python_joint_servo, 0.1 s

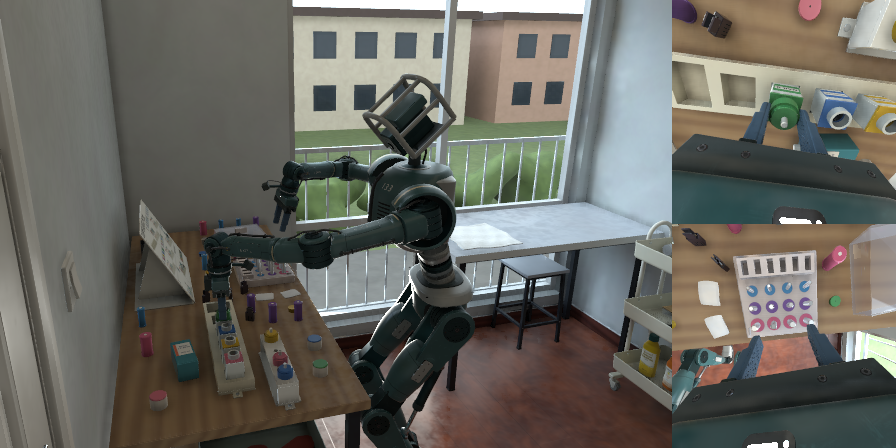R joints 73 69 -68 118 -105 90 26, 444 -317 200, 26 -4 -96, 33 -94 13, 62. L joints 80 17 -86 49 83 -85 -143, 611 161 97, -1 0 -100, -10 99 0, 38. Torso joints 372. Base. Camera 431 1626 853, -9 -94 -32, -100 10 1
right.servo_j([1.281, 1.212, -1.186, 2.055, -1.826, 1.565, 0.455])
right.gripper.move(0.062)
left.servo_j([1.400, 0.299, -1.504, 0.848, 1.445, -1.479, -2.490])
left.gripper.move(0.038)
torso.move(0.372)
base.move(0.000, 0.000, 0.000)

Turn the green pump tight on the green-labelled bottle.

left.servo_j([1.400, 0.300, -1.505, 0.853, 1.445, -1.479, -2.503])
left.gripper.move(0.048)
